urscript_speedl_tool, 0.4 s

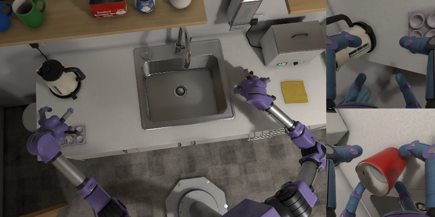R 508 1400 488, 21 83 51, -89 38 -25, 105, tips 0 -62 179, 62 0 179, 0 63 179, -63 0 179. L -485 1267 253, -9 84 54, 65 46 -61, 107, tips 0 63 178, 64 0 179, 0 -64 178, -64 0 179. Camera 2381, 1 97 24, 100 -1 0

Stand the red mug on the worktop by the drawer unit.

speedl(in_tool([-0.045, -0.042, -0.143, 0.00, 0.00, 0.00]), a=5) # right
rq_move(118) # right
set_thumb([0.000, 0.000, 0.000]) # right
set_index([0.000, 0.000, 0.000]) # right
set_middle([0.000, 0.000, 0.000]) # right
set_ring([0.000, 0.000, 0.000]) # right
speedl(in_tool([0.000, 0.000, 0.000, 0.00, 0.00, 0.00]), a=5) # left
rq_move(115) # left
set_thumb([0.000, 0.000, 0.000]) # left
set_index([0.000, 0.000, 0.000]) # left
set_middle([0.000, 0.000, 0.000]) # left
set_ring([0.000, 0.000, 0.000]) # left
